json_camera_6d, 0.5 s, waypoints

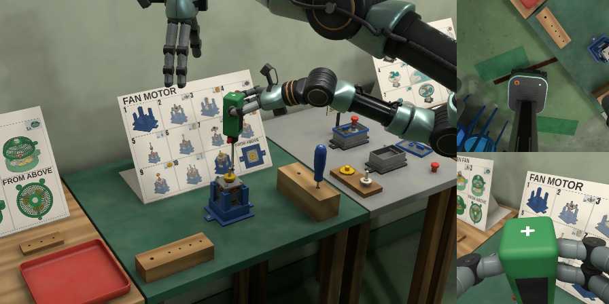R 14 -115 1550, -85 15 51, 41 -43 81, 36, tips 0 -29 130, 12 24 130, -12 25 130. L -76 -161 1128, 1 88 48, 21 -47 86, 126, tips 0 75 145, 12 -74 147, -12 -74 147. Base. Camera 964, 1 -87 -49
{"right": {"position": [0.014, -0.115, 1.550], "rotation": [-0.335, -0.892, -0.305, 0.406, -0.429, 0.807], "gripper": 0.036, "thumb": [0.000, -0.029, 0.130], "index": [0.012, 0.024, 0.130], "middle": [-0.012, 0.025, 0.130]}, "left": {"position": [-0.076, -0.161, 1.128], "rotation": [-0.978, -0.091, 0.188, 0.208, -0.474, 0.856], "gripper": 0.126, "thumb": [0.000, 0.075, 0.145], "index": [0.012, -0.074, 0.147], "middle": [-0.012, -0.074, 0.147]}, "base": [0.000, 0.000, 0.000]}

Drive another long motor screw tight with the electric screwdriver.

{"right": {"position": [0.015, -0.104, 1.556], "rotation": [-0.335, -0.892, -0.305, 0.406, -0.429, 0.807], "gripper": 0.021, "thumb": [0.000, -0.014, 0.123], "index": [0.012, 0.011, 0.124], "middle": [-0.012, 0.012, 0.125]}, "left": {"position": [-0.075, -0.160, 1.126], "rotation": [-0.978, -0.092, 0.187, 0.208, -0.474, 0.856], "gripper": 0.126, "thumb": [0.000, 0.075, 0.145], "index": [0.012, -0.074, 0.147], "middle": [-0.012, -0.074, 0.147]}, "base": [0.000, 0.000, 0.000]}
